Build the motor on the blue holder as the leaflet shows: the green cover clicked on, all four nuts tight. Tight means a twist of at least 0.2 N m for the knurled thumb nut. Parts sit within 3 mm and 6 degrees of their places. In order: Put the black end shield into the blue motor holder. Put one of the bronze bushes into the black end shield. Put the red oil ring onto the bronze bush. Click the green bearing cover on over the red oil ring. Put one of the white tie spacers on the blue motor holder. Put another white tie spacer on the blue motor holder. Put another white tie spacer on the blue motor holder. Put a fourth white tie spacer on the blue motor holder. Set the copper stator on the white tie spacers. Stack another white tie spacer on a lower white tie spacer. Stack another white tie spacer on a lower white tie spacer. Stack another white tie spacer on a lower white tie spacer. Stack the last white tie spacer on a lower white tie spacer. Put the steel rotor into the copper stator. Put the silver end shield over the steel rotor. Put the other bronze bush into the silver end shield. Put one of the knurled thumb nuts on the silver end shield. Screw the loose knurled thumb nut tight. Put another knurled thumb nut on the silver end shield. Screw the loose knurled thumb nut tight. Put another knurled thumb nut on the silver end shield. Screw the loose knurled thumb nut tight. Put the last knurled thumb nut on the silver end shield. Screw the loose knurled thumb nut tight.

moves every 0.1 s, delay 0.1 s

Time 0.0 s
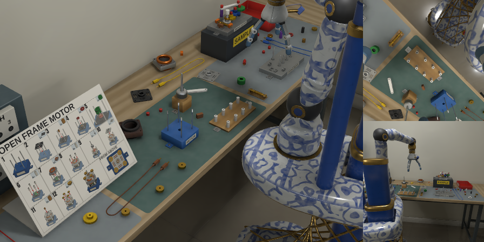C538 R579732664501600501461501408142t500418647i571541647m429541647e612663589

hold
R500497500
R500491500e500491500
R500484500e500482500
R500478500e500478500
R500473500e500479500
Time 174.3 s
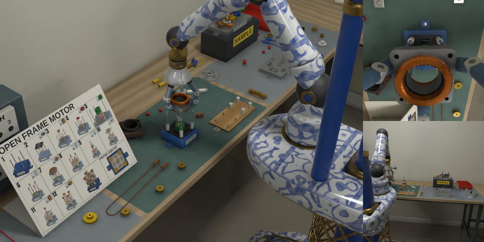C538 R498771626500600500537500407075t500450646i545525647m469518646e558656604

R501496500
hold
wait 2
R501498499501500499500
R501500498502501497500
R500502497502501497500
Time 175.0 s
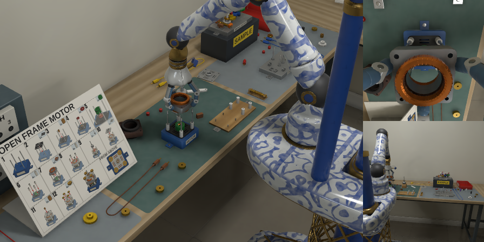C538 R498771625502600501536501407075t500450646i545525647m469518646e557656603

R499502498t501530493m512490496
R500502500501501499500
R501502500
R500502499
R500502499
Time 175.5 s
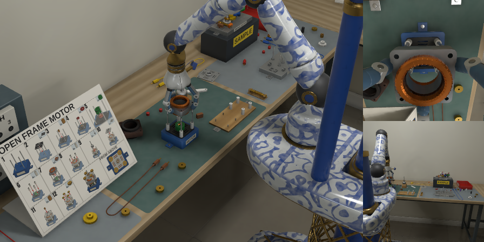C538 R498774625503600503535501406075t500450646i545525647m469518646e555658603

R501502500
R501502500
R500502500
R500502500
R500501500
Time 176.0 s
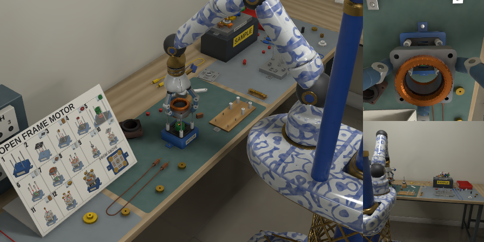C538 R498777625504600503536501407075t500450646i545525647m469518646e554659604

hold
hold
hold
R501509500
R500520500
R500522500
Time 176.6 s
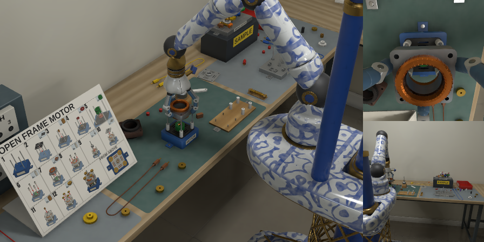C538 R498781625503600503536501407075t500450646i545525647m469518646e551662605

R500518500
R500514500
R500509500
R501503500
Rt501529493i469470487m511489495
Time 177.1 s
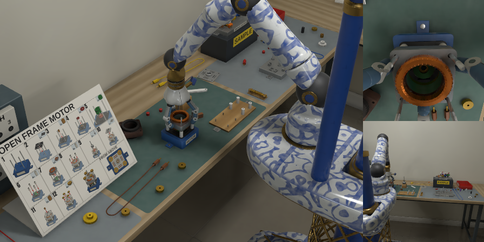C538 R498790625503600502536501407075t500450646i545525647m469518646e547665607

hold
hold
hold
R500499501500499500500t501523496i473479492m509492497
Rt500508499i492491499m503497499
R500498500t500499500i501500500m499500500
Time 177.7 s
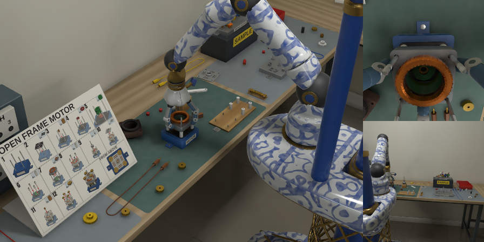C538 R498790625503600503537501407076t500450646i544526647m468518646e547665607

R500497500t500498500m499500500
Rt500498500i502500500m499501500
R500495500t500498500i502500500m498501500
R500482500t500495500i505501500m494504500
R501468500500501500500t500493500i507503500m487508500e515484491
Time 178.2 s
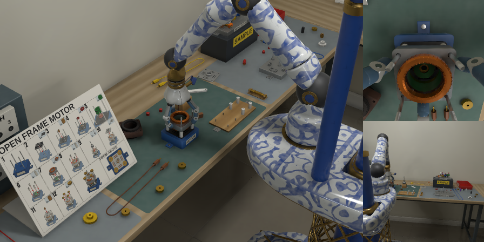C538 R498788625503600503536501407082t500447646i548527647m466519646e548665607

R504461501500503500500t500496500i505503500m486509500e519481489
R505462502500505500500t500500501i501501500
R503477503500504500500t500502500i497499500
Rt500501500
hold
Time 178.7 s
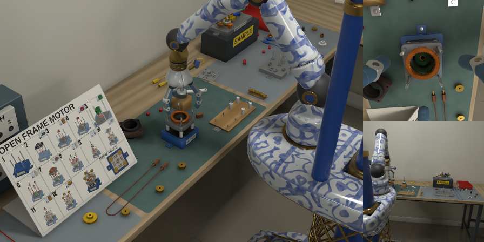C538 R499771626503600503531502405098t500443647i551529647m451528646e557656602

R500500500
R502499501500501500500t500503500i498499500m503498500
R509497507500508500500t500508500i493496500m508495500
R516496514500515500500t500511500i490494500m511494500
R520496518500518501500t500509500i490494500m511494500
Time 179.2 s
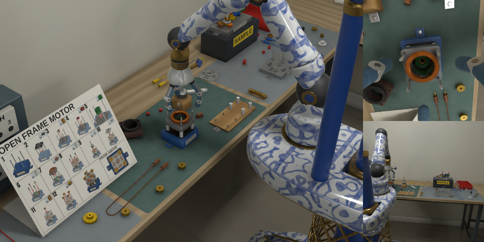C538 R503771629503600503520502402084t500450647i544525647m458525646e559655603

R521497519500518501500t500509500i490494500m510494500
R522498518500518500500t500511500i489494500m510494500
R521499518500518500500t500512500i489494500m510494500
R521501518500518501500t500512500i489494500m510494500
R521501518500518501500t500512500i489494500m510494500
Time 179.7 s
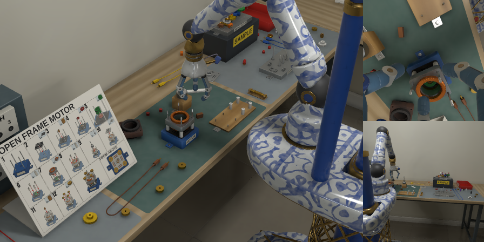C538 R514770639502600502485502401049t500467647i529517647m473516646e564653604

R521501518500518500500t500512500i489494500m510494500
R520502519500519500500t500503499i495497498m504498499
R520503518500518500500t500511496i485491493m515491494
R521503518500518501500t500504500i497498500m502499500
R521504518500518501500t500508497i490495496m509494496
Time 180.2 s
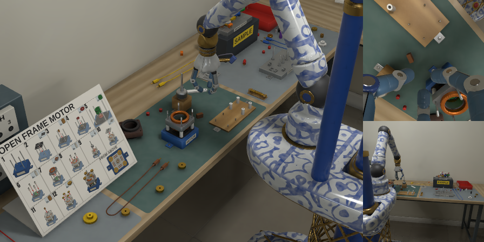C538 R526771649501600501452501412017t500482645i513508643m487508644e568652607

R521505518500518500500t500497502i504503503m496502503
R520506518500518500500t500502499i497498499m503498499
R520506518500518500500t500509496i489494494m511494494
R520507517500518500500t500499502i504502502m496502502
R519508517501518500500t500495503
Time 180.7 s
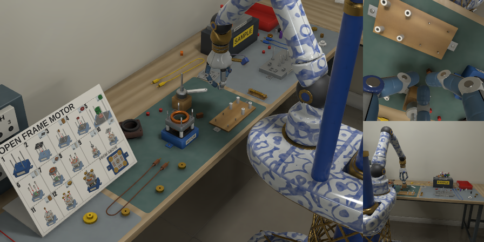C538 R537775659501600500425501434005t500487643i508505642m492504642e569653612

R519510517501518500500e497505508
R518512516500518501500e496507510
R516515515500518501500
R515518513500518500500
R511523509500516500500
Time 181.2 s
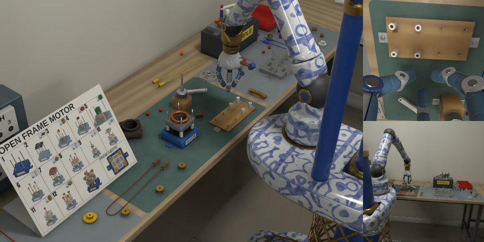C538 R547783667500600500407500464024t500480647i517510647m483510647e567657618

R505525505500512500500
R502516502500507500500
hold
hold
hold
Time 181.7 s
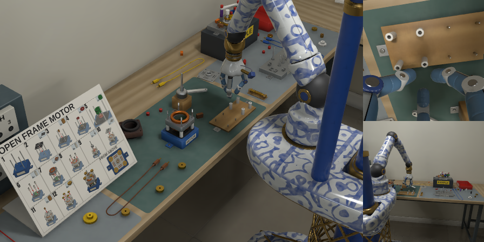C538 R548789669500600500403500475024t500480647i517510647m483510647e565661622

hold
hold
R500500499
R499501499
R499500500
hold
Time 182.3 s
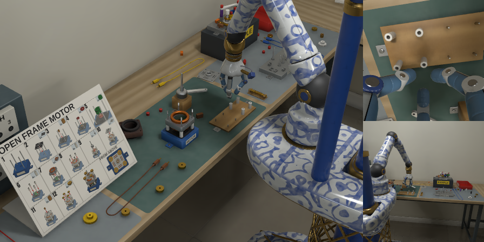C538 R548790669500600500403500475024t500480647i517510647m483510647e565661622

hold
hold
R501516499
R501530498
R501530499
R500522499
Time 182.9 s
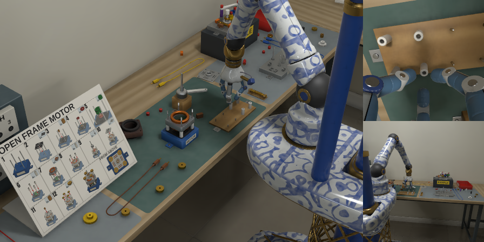C538 R548799668500600500403500475024t500480647i517510647m483510647e563667627

R500511500
R500503500
hold
hold
Rt500503500i498499500m503499500
Rt500505500i496497500m505498500
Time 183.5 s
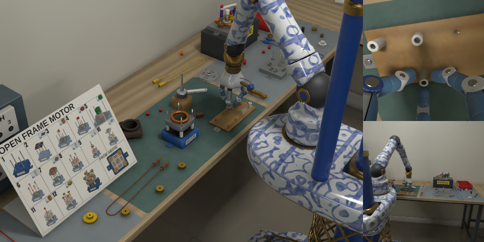C538 R548802668500600500403500475024t500480647i517510647m483510647e562668629

Rt500505500m505497500
Rt500505500i496497500m505497500
Rt500505500i495498500m505497500
Rt500505500i495498500m505497500
Rt500501500i497499500m505497500
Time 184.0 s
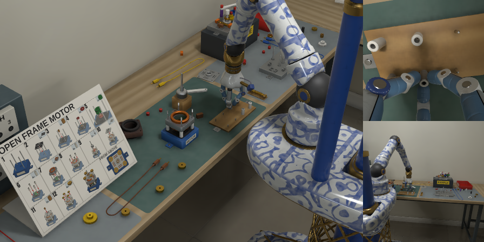C538 R548802668500600500403500475009t500488647i512507647m490506647e562668629

Rt500503498i496497497m504498497
Rt500508495i489494493m510494493
Rt500513493i485491490m514492490
R500498500t500511494
R500487500
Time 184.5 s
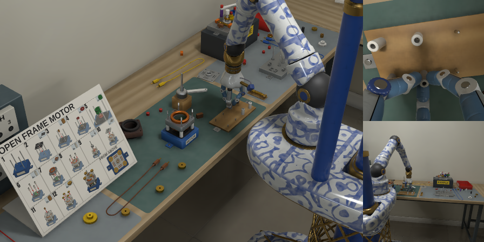C538 R548802668500600500403500475006t500489646i511506646m491504646e562668629

R499475499t500511495
R495463496500505500500i485491491m514493492
R490457493500510500500t500512494i484490490m516493490
R480458487500512500500
R470463482499514500500
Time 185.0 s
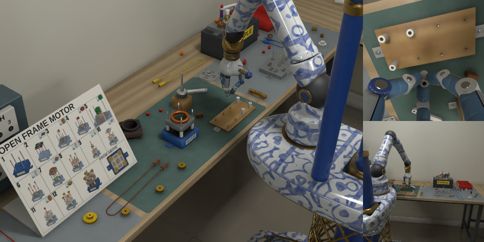C538 R543783665500600501401500487006t500489646i511506646m492504646e565657615

R463471478499514500500e490491470
R460476476499514500500
R458480474500514500500
R457484474500514500500
R457488474499514500500
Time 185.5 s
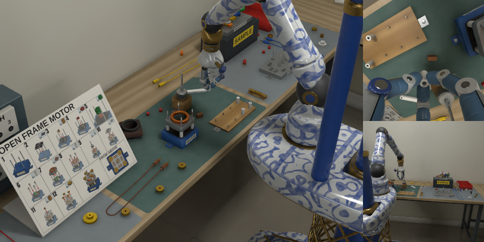C538 R521770652500600501401500514006t500489646i511506646m492504646e560654601

R456490474499514500500
R457493474500513500500
R459497475500512500500
R470506481499510501500
R482513489499506501500
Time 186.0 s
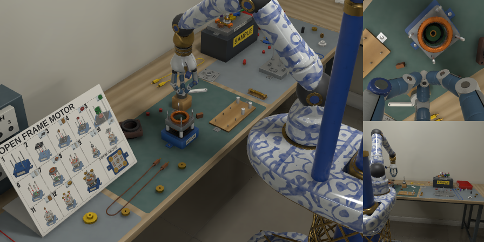C538 R500768638500600500407500537006t500489646i511506646m492504646e550658594

R492509496
R498503499
Rm515494491
hold
hold
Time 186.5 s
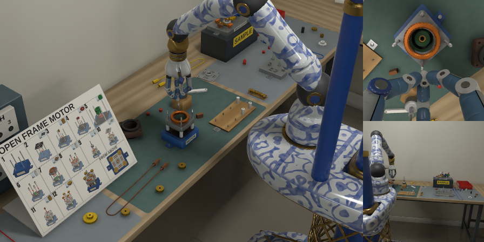C538 R498770637500600500408500539006t500489646i511506646m492505646e549660594

R501502501
R502504502499501500500
R502504502
R501504502
R501505500
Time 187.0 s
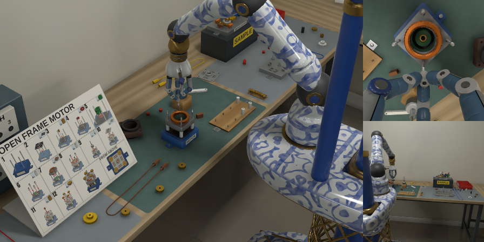C538 R498772638500600499408500539006t500489646i511506646m492505646e548660595

R500506500
R500506500
R500505500
R500505500
R500505500
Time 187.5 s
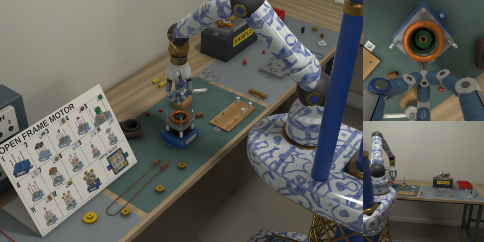C538 R498775638500600499408500539006t500489646i511506646m492505646e547662596

R500505500
R500505500
R500506500
R500506500
R500505500
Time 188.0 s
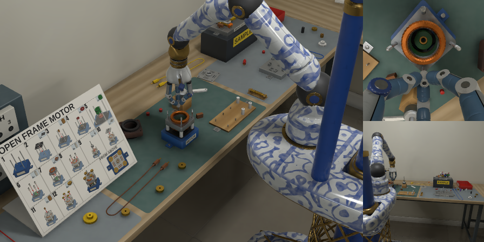C538 R498779638500600499408500539006t500489646i511506646m492505646e545663596

R500505500
R500505500t501512493i484489489e497503499
R500505500e497503499
R500505500e497503500
R500506500e497503501
